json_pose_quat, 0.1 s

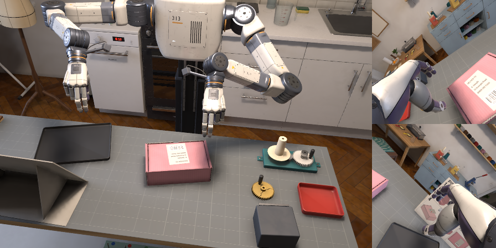R 531 -309 1143, 15 4 -99, 96 24 15, 74, tips 15 2 124, 24 91 126, 6 91 125, -10 40 66, -21 39 59. L 522 125 1083, 15 1 -99, -99 -5 -15, 74, tips 15 -2 124, 24 -91 126, 6 -91 126, -10 -40 66, -21 -39 59. Base. Camera 1390 142 1802, -77 -8 -63, -13 99 2
{"right": {"position": [0.531, -0.309, 1.143], "rotation": [0.046, 0.615, 0.785, 0.061], "gripper": 0.074, "thumb": [0.015, 0.002, 0.124], "index": [0.024, 0.091, 0.126], "middle": [0.006, 0.091, 0.125], "ring": [-0.010, 0.040, 0.066], "little": [-0.021, 0.039, 0.059]}, "left": {"position": [0.522, 0.125, 1.083], "rotation": [0.054, -0.725, 0.685, -0.049], "gripper": 0.074, "thumb": [0.015, -0.002, 0.124], "index": [0.024, -0.091, 0.126], "middle": [0.006, -0.091, 0.126], "ring": [-0.010, -0.040, 0.066], "little": [-0.021, -0.039, 0.059]}, "base": [0.000, 0.000, 0.000]}

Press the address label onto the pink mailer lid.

{"done": true}
